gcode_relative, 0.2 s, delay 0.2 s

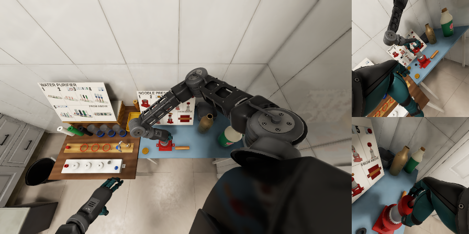R 369 -203 201, -1 0 -100, -89 -45 1, 52, tips 15 12 125, 24 79 125, 6 79 125, -10 40 66. L 385 147 312, 1 0 -100, -24 97 0, 96, tips 15 12 123, 21 -106 124, 4 -106 125, -13 -107 122. Base. Head -60 63. Camera 192 -55 918, 23 -39 -89, -87 -50 0

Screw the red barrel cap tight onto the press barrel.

T1 G91 G1 X-0.5 Y0.0 Z-0.4 A-0.1 B-0.1 C-24.3 S35.2
T1 M100 (thumb) 0.0 2.1 -1.1
T1 M100 (index) -1.0 -2.2 -1.1
T1 M100 (middle) 0.1 -2.1 -1.1
T1 M100 (ring) 0.0 0.1 -2.6
